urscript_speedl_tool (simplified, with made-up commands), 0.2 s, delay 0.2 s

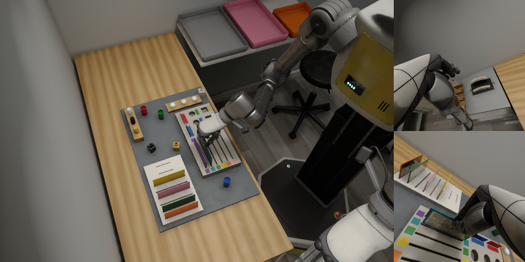R 41 1041 654, -11 99 -3, -96 -11 -25, 0, tips 17 43 134, 19 56 136, 7 49 68, -11 47 60. L 235 599 140, 0 100 0, 81 0 59, 104, tips 9 10 133, 25 -112 135, 7 -113 135, -11 -113 131. Base. Camera 1156, 0 82 57, 100 0 0

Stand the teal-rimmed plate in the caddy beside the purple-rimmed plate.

right: speedl(in_tool([-0.002, -0.006, 0.022, 0.00, 0.00, 0.00]), a=5)
right: rq_move(255)
right: set_thumb([0.000, 0.000, 0.000])
right: set_index([0.000, 0.000, 0.000])
right: set_middle([0.000, 0.000, 0.000])
right: set_ring([0.000, 0.000, 0.000])
left: speedl(in_tool([0.000, 0.000, 0.000, 0.00, 0.00, 0.00]), a=5)
left: rq_move(0)
left: set_thumb([0.000, 0.000, 0.000])
left: set_index([0.000, 0.000, 0.000])
left: set_middle([0.000, 0.000, 0.000])
left: set_ring([0.000, 0.000, 0.000])
set_base([0.000, 0.000, 0.00])
